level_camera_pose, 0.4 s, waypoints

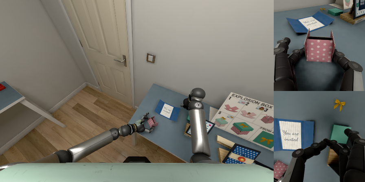R 394 684 389, 12 98 15, 94 -6 -35, 0, tips 0 8 133, 23 69 147, 0 17 147, -23 69 147. L 112 771 300, 84 39 38, 40 4 -92, 58, tips 0 39 145, 23 -78 145, 0 -37 146, -23 -85 143. Base. Head 0 50. Camera 797, 0 77 64, 100 0 0
R598671347512598515594494465000t500500500i500500500m500500500r500500500 L528693325584539538540504408058t500500500i500500500m500500500r500500500 B500500500 E500500

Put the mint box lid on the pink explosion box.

R618677341506600502585496447000t500502499m500498499r500499500 L528693325584539537539504408043t500481497m500528494r500496497 E503500
